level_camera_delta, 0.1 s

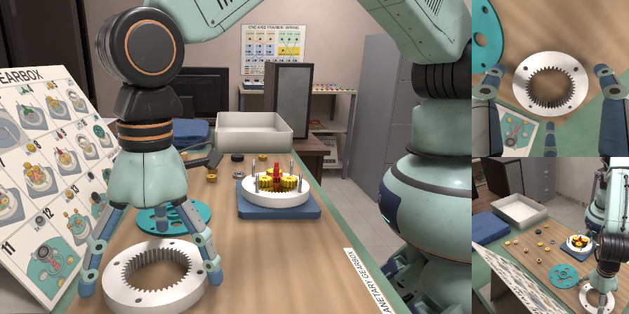R -99 245 334, 0 100 0, 14 0 -99, 142, tips 0 -83 146, 71 41 147, -71 41 147. Base. Camera 288, 0 31 95, 100 -1 0

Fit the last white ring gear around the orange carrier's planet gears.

R501511500t500503500i498499500m502499500 B500500500
